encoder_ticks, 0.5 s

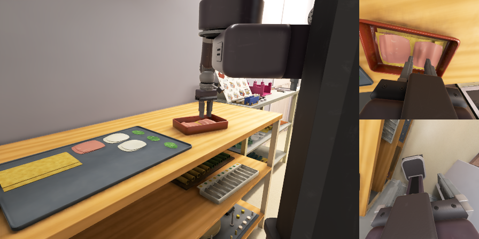R joints -11 16 32 123 0 10 11, 322 -139 1097, 0 0 -100, 0 -100 0, 94. L joints 0 82 5 57 0 37 29, 569 192 924, 0 0 -100, 50 -87 0, 32. Torso joints 925. Base. Camera -437 267 1195, 96 5 -29, 5 -100 2
1925,2225,2412,3442,2048,2161,2171,94,2053,2978,2103,2695,2051,2464,2382,32,925,0,0,2048

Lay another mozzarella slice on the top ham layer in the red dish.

1926,2223,2427,3432,2049,2159,2169,94,2172,2814,2187,2944,2058,2297,2327,32,928,0,0,2048
